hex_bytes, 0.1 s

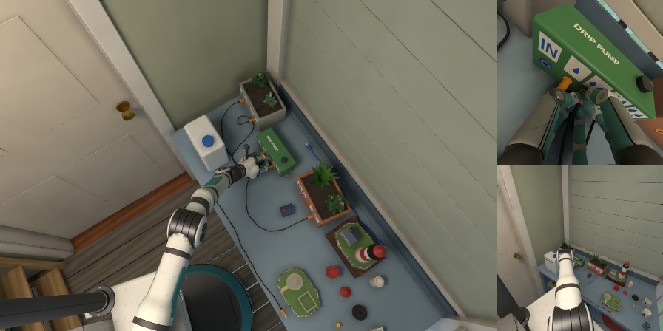R 14 1437 508, 65 59 49, 42 26 -87, 8, tips 0 -10 145, 12 -2 146, 5 11 146, -9 10 146, -12 -4 146. Base. Camera 1474, -4 95 32, 100 4 0

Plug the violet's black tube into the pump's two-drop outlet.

800800800800800800EED800800800800800800800800800800800800800800800800800800
